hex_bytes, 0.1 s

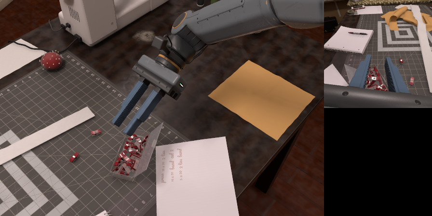R -87 647 487, -59 50 -64, -67 15 73, 35. Camera 1682, 0 77 64, 100 0 0

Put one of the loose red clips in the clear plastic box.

8028DF8C581276F799BAE
